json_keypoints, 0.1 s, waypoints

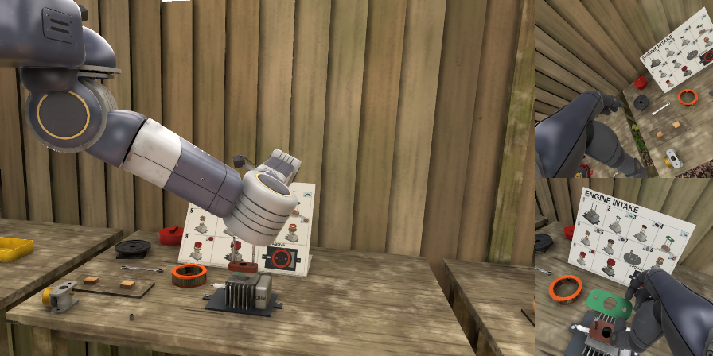R 567 -367 200, 0 40 -92, 100 -1 0, 19, tips 17 23 107, 17 69 108, 6 44 65, -10 42 57, -22 41 52. L 427 29 522, 0 0 -100, -100 0 0, 96, tips 15 12 123, 21 -106 124, 4 -106 125, -13 -107 122, -28 -104 102. Base. Camera -464 -588 533, 97 17 -18, 18 -98 3
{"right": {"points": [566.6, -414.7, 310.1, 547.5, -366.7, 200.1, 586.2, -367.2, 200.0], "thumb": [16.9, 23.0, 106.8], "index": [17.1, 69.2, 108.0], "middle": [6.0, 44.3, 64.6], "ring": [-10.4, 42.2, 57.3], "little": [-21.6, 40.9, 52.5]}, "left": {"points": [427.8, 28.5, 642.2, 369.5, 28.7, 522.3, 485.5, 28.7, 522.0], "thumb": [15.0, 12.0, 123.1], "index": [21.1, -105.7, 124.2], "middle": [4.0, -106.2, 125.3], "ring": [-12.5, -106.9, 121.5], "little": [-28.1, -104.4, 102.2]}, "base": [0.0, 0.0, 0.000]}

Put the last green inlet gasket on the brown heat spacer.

{"right": {"points": [568.7, -423.4, 307.2, 556.3, -376.2, 196.9, 579.6, -376.2, 196.7], "thumb": [16.8, 26.1, 105.5], "index": [18.0, 64.0, 106.3], "middle": [6.0, 44.3, 64.5], "ring": [-10.2, 41.6, 57.4], "little": [-21.1, 40.4, 53.0]}, "left": {"points": [427.6, 29.3, 642.4, 369.5, 29.4, 522.4, 485.5, 29.4, 522.3]}, "base": [0.2, -0.1, 0.000]}
